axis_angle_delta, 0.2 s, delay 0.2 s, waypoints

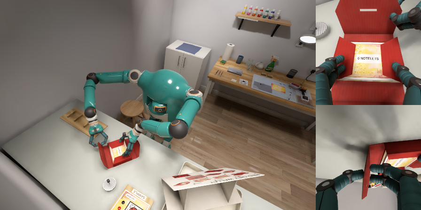R 533 -193 55, 34 56 -76, -82 57 5, 9, tips 0 -16 130, 12 10 130, -12 10 131. L 462 -67 44, 55 -36 -75, -59 -81 -5, 103, tips 0 60 145, 12 -60 146, -12 -59 147. Base. Camera 857 366 981, -66 -32 -68, -50 86 7

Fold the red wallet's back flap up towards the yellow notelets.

right position: 0.1 -0.1 -0.1; rotation: 0.58 -0.75 0.31 0.1; gripper: 0.0; thumb: 0.0 0.5 0.0; index: 0.0 -0.5 0.0; middle: 0.0 -0.5 0.0
left position: 0.1 0.2 -0.8; rotation: 0.89 -0.07 0.45 0.9; thumb: 0.0 0.0 0.1; index: 0.0 0.1 0.0; middle: 0.0 0.0 0.0
base: 0.0 0.0 0.0
